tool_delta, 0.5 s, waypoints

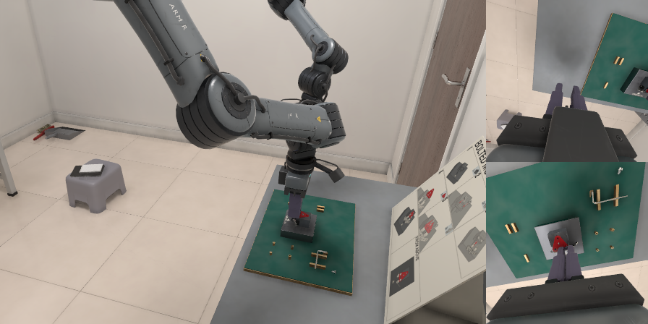R 146 558 752, 0 100 -1, -30 -1 -95, 6. L 203 507 986, 0 100 0, -22 0 -98, 20. Base. Camera 629, 2 49 87, 100 -3 0

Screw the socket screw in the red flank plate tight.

R500496500501500534515 L500500500
